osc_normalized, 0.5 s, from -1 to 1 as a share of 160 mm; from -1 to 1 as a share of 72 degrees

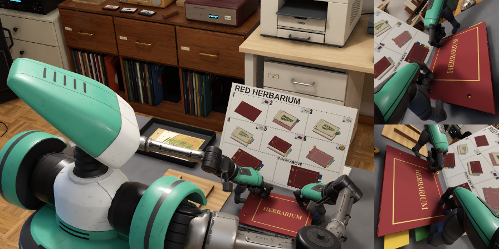R 542 -348 21, 8 8 -99, 47 87 11, 29, tips 15 16 107, 16 78 108, 6 44 75, -10 40 66, -22 39 60. L 520 -179 21, 9 -7 -99, -66 74 -11, 30, tips 15 -16 107, 16 -78 107, 6 -44 74, -10 -40 66, -22 -39 59. Base. Camera -571 -680 1131, 69 46 -56, 52 -85 -7

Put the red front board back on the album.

[-0.001, 0.001, -0.041, 0.000, 0.000, 0.000, 0.45, 0.000, 0.000, 0.000, 0.000, 0.000, 0.000, 0.000, 0.000, 0.000, 0.000, 0.000, 0.000, 0.000, 0.000, 0.000, -0.002, -0.002, -0.037, 0.000, 0.000, 0.000, 0.44, 0.000, 0.000, 0.000, 0.000, 0.000, 0.000, 0.000, 0.000, 0.000, 0.000, 0.000, 0.000, 0.000, 0.000, 0.000, 0.000, 0.000, 0.000]
